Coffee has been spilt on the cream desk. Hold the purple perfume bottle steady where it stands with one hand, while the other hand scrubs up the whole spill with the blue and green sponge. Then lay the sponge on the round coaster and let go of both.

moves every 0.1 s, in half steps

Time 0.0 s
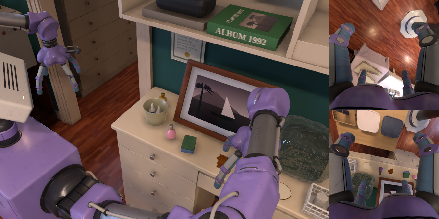C540 R565676388500600500457500590195t500390679i609500679m500609679r391500679 L380684524500600500580500440196t500610679i610500679m500390679r390500679

Rt500501500i499500500m500499500r501500500 Lt500499500i499500500m500501500r501500500
R503504503502500501500t500512500i488500500m500488500r512500500 Lt500488500i488500500m500512500r512500500
R507510510507500503500 Li488500500m500512500r512500500
R515522525515500507500t500510499i489500499m500489499r511500499 Lt500490500i489500500m500511500r511500500
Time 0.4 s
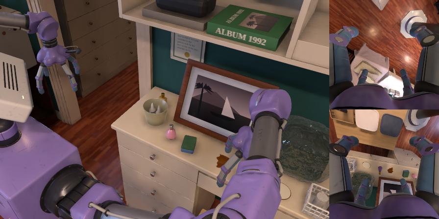C540 R565678390498600504457496590177t500402679i598500679m500598679r402500679 L380684524500600500580500440178t500599679i598500679m500402679r402500679

R523534537524502511500t500506499i490500499m500490499r510500499 Lt500494500i489500500m500511500r511500500
R532546550534504513500t500505500i489500500m500489500r511500500 Lt500495500i489500500m500511500r511500500
R536558556541506517500t500506500i488500500m500488500r512500500 Lt500495500i489500500m500511500r511500500
R539562560543508516500t500507500i487500500m500487500r513500500 Lt500494500i489500500m500511500r511500500
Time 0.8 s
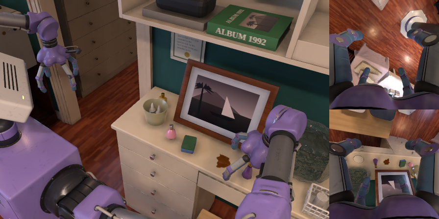C540 R572688401488595528462470587156t500409679i585500679m500585679r415500679 L380684524500600500580500440158t500592679i586500679m500414679r414500679

R538564561543510516500t500508500i488500500m500488500r512500500 Lt500492500i489500500m500511500r511500500
R534564560545512517500t500508500i495500500m500495500r505500500 Lt500492500i489500500m500511500r511500500
R533564557545514517500t500509500i496500500m500496500r504500500 Lt500491500i489500500m500511500r511500500
R529564555545518517500t500509500 Lt500491500i488500500m500512500r512500500
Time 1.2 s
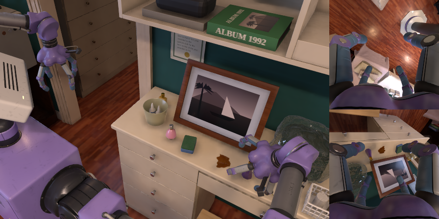C540 R578701413481580557474440576137t500420679i577500679m500577679r423500679 L381684524500600500580500440134t500581679i573500679m500427679r427500679

R528564555543520517500t500500501i493500500m500493500r507500500 Lt500491500i488500500m500512500r512500500
R522562552543520517500t500508501i481500499m500481499r519500499 Lt500491500i488500500m500512500r512500500
R521558545539522516500t500503500i500500501m500500501r500500501 Lt500491500i488500500m500512500r512500500
R517554539537524515500i505500500m500505500r495500500 Lt500489500i488500500m500512500r512500500
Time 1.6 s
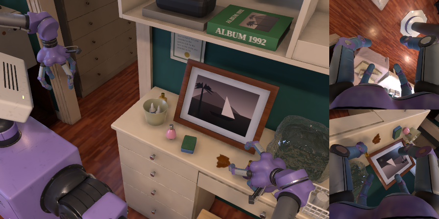C540 R583713424482558579493419558122t500426679i568500679m500568679r432500679 L380684524500600500580500440109t500570679i558500679m500442679r442500679

R514554537538526518500 Lt500488500i487500500m500513500r513500500
R510556535538528518500 Lt500488500i487500500m500513500r513500500
R506554536537530519500 Lt500487500i487500500m500513500r513500500
R502550534535532519500 Lt500487500i487500500m500513500r513500500
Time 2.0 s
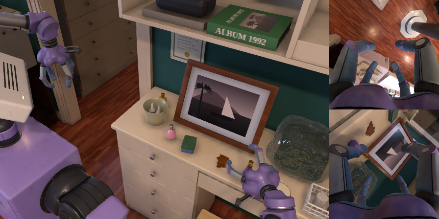C540 R585723432493533594515407533130t500425679i574500679m500574679r426500679 L380684524500600500580500440078t500554679i543500679m500457679r457500679

R499546530533534520500 Lt500487500i487500500m500513500r513500500
R496542529530536521500 Lt500487500i488500500m500512500r512500500
R492536527528538520500 Lt500487499i494500499m500506499r506500499
R488532525524538520500 Lt500487499i496500499m500504499r504500499
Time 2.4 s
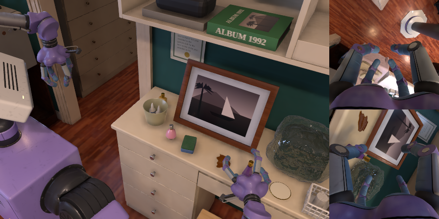C540 R585731438515512598534406507130t500425679i575500679m500575679r425500679 L380684524500600500580500440049t500537679i531500679m500469679r469500679

R486526525521538521500 Lt500495498i491500497m500509497r509500497
R485522524519538522500 Lt500498500i499500500m500501500r501500500
R484516526515538525500 Lt500497499i495500498m500505498r505500498
R484512526513534524500 Lt500489496i488500494m500512494r512500494
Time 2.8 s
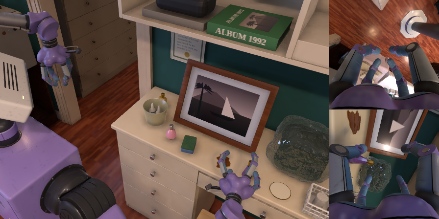C540 R583735442539505592548414484130t500425679i575500679m500575679r425500679 L380684524500600500580500440038t500531678i526500677m500474677r474500677

R485508524510530522500 Lt500501500i501500500m500499500r499500500
R485508522505526522500 Lt500498499i496500498m500504498r504500498
R486504526503524523500 Lt500506503i508500504m500492504r492500504
R482504534499524526500 Lt500498500i499500500m500501500r501500500
